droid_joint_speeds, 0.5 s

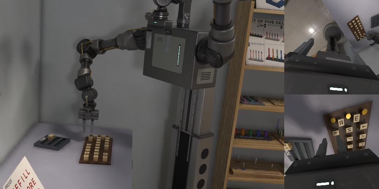R joints 58 65 -112 111 -43 -29 -106, 296 -423 826, 0 0 -100, -79 61 0, 31. L joints 153 20 -100 130 -54 52 -148, 299 105 1378, 0 0 -100, 0 -100 0, 110. Torso joints 887. Camera 1383 1297 1562, -63 -74 -24, -77 63 8

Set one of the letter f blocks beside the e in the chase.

[-0.09, -0.04, -0.02, -0.01, 0.09, -0.08, -0.05, 0.72, 0.00, 0.00, 0.00, 0.00, 0.00, 0.00, 0.00, 0.00, 0.000]
